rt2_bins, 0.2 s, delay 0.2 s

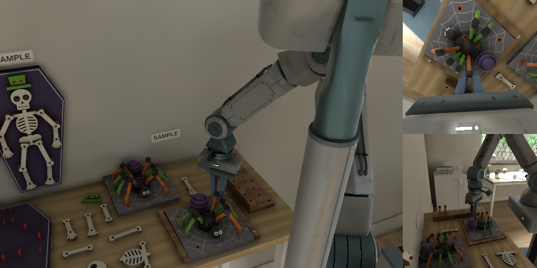R 474 131 84, 0 0 -100, 58 81 0, 13. Base. Camera -430 365 846, 83 -17 -52, -18 -98 2

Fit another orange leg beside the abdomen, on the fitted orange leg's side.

0 128 128 128 128 128 128 191 128 128 128
